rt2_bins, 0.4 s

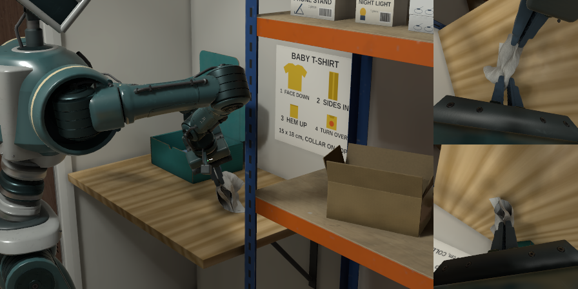R 493 6 98, 43 24 -87, -88 33 -34, 3. L 527 86 100, 23 -32 -92, -89 32 -34, 9. Base. Camera -309 -1460 754, 45 83 -31, 88 -48 -1

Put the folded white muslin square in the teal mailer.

0 140 131 150 121 109 128 253 140 131 150 123 109 128 240 128 128 128
